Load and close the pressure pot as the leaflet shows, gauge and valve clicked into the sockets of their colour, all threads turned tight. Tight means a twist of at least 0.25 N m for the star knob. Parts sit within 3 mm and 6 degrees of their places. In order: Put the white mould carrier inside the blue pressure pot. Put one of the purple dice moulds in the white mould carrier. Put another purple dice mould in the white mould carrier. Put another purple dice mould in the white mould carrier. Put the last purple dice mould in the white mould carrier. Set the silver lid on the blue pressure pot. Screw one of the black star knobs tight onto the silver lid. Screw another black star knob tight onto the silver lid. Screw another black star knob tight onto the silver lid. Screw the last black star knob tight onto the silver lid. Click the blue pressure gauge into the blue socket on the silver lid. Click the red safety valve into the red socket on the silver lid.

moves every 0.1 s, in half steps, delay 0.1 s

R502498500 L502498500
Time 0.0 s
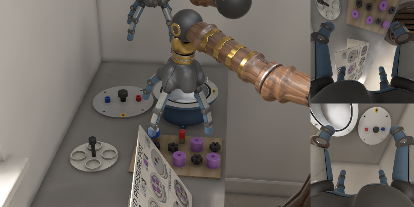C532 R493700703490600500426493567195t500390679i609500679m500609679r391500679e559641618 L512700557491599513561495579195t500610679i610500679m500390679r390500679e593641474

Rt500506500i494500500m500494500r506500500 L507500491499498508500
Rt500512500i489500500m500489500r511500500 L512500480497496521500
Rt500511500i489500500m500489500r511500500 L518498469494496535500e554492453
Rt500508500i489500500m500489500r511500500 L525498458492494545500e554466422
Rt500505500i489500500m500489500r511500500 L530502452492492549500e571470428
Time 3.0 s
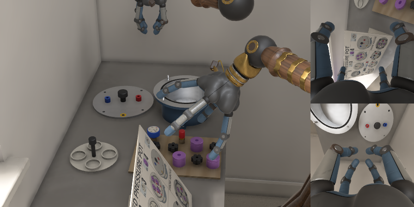C532 R492699707494600504429493571037t500471678i527500678m500527678r473500678e562646625 L519700541435576501544536582195t500610679i610500679m500390679r390500679e625638456

R488498502505500495500i503500501m500503501r497500501e514516528
R481498494506496497500e514516526
R474494485506490499500e511514521
R467492476508484499500e509510519
R457490465508480499500e506508515
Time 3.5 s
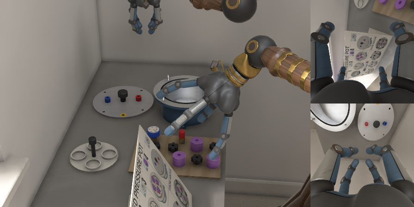C532 R485698704497599510425492565040t500470679i530500678m500530678r470500678e565650632 L519700541435576501544536582195t500610679i610500679m500390679r390500679e625638456

R452488456508476499500e504506514
R449488446508470499500e503504510
R450490438508468499500e503502508
R453492434508468499500e503504508
R456496429508466499500e505504505
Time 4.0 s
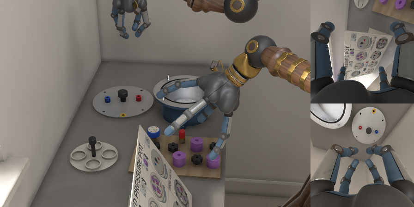C532 R473696690496599516411489544040t500470679i530500678m500530678r470500678e566651634 L519700541435576501544536582195t500610679i610500679m500390679r390500679e625638456

R462502428510466499500e505504507
R469508429510466499500e509506509
R475514433508466501500e511508511
R478524442506466503500e518512516
R482536452507466507500e527518523
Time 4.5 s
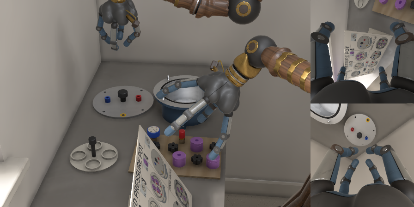C532 R463698671491597524402488512040t500470679i530500679m500530678r470500678e569653636 L519700541435576501544536582195t500610679i610500679m500390679r390500679e625637456

R485544460504466514500e538526527
R489552463500466516500e549528532
R496554466496468519500e554528531
R502550467493472521500e556526529
R506544469490476519500e556524525
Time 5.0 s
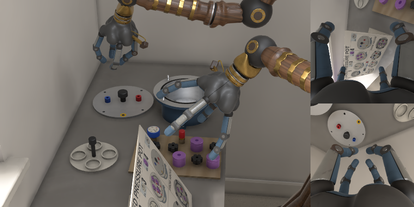C532 R459713658470593519406474479040t500470679i530500679m500530679r470500679e584661645 L519700541435576501544536582195t500610679i610500679m500390679r390500679e625637456

R510538468490480519500e553520521
R512534466490484517500e551518518
R514528466490486515500e546516514
R514524468490486513500e542512511
R514518472490488513500e538510509
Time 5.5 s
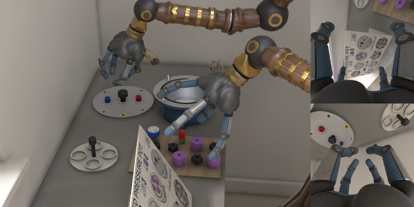C532 R461722649456590507414460469040t500470679i530500679m500530679r470500679e595665649 L519700541435576501544536582195t500610679i610500679m500390679r390500679e625638456

R513514474491492511500
R513512476493494509500
R512508482493494507500
R511506489495496505500
R505502493497498504500
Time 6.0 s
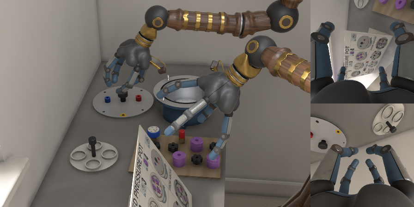C532 R464725642449586497420451466040t500470679i530500679m500530679r470500679e604668650 L519700541435576501544536582195t500610679i610500679m500390679r390500679e625638456

hold
hold
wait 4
R500498502
hold
hold
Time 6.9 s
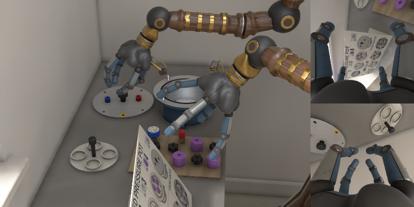C532 R464725641448585496421450466040t500470679i530500679m500530679r470500679e605668651 L519700541435576501544536582195t500610679i610500679m500390679r390500679e625638456

hold
B504504503
B514513510
B526524518
B534532523
R494502489 B536534525
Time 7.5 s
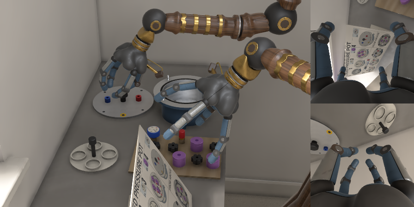C532 R459725631447585494422449464040t500470679i530500679m500530679r470500679e598668643 L517699533435576498541537583195t500610679i610500679m500390679r390500679e624638449

B532531523
B524523517
B512511508
hold
hold
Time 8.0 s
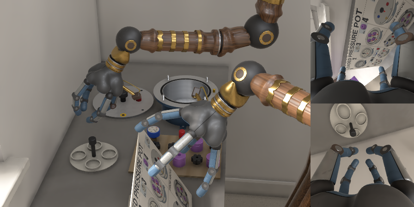C532 R442726598449585492424450458040t500470679i530500679m500530679r470500679e583668623 L507701503436577495536536586195t500610679i610500679m500390679r390500679e622638431

hold
hold
hold
hold
hold
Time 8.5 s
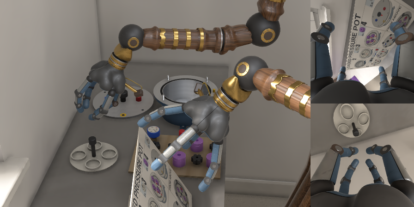C532 R443726601448585491424450458040t500470679i530500679m500530679r470500679e583668624 L508700506436576494536537586195t500610679i610500679m500390679r390500679e622638432

R506496503500500500500
hold
hold
R498514502503500490500
R496534501505498475500
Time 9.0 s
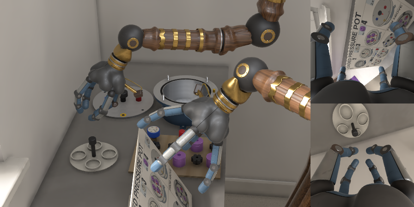C532 R444725600448585491424450458040t500470679i530500679m500530679r470500679e583668624 L509700506436576494536536586195t500610679i610500679m500390679r390500679e622638432

R496548501506496465500
R498556502509496459500
R499556504508496457500
R499554504506496457500
R500552502505496463500
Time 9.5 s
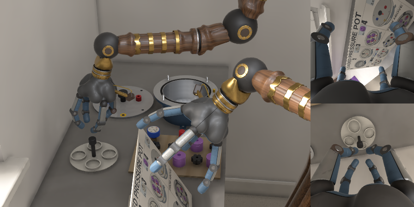C532 R443739601478598496414479453040t500470679i530500679m500530679r470500679e562662620 L508700506436576494536536586195t500610679i610500679m500390679r390500679e622638432

R500550502505496473500
R502544502504498483500
R502536502
R504522501
R502508502
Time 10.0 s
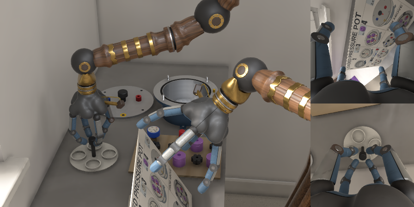C532 R444754601501600500413501451040t500470679i530500679m500530679r470500679e542651617 L508700506436576494536536586195t500610679i610500679m500390679r390500679e622638432

hold
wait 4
R502498500
hold
R502498500
hold
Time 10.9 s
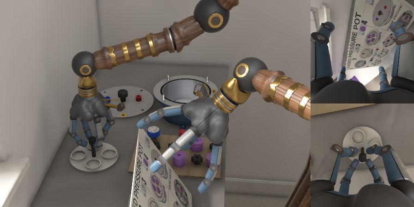C532 R444754601500600500413500451040t500470679i530500679m500530679r470500679e542651617 L508700506436576494536536586195t500610679i610500679m500390679r390500679e622638432

hold
Rt500503500i498500500m500498500r502500500
Rt500505500i496500500m500496500r504500500
Rt500505500i496500500m500496500r504500500
Rt500505500i495500500m500495500r504500500
Rt500505500i495500500m500495500r505500500
Rt500505500i495500500m500495500
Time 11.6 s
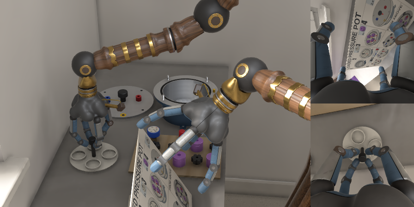C532 R444754601500600500413500451027t500477679i524500679m500524679r475500679e542651617 L508700506436576494536536586195t500610679i610500679m500390679r390500679e622638432

Rt500505500i495500500m500495500r505500500
Rt500505500i495500500m500499500r505500500
Rt500500499i495500500r501500500
Rt500504498i495500497m500493497r505500497
Rt500509494i488500492m500484492r513500492
Rt500514492i481500488m500478488r520500488
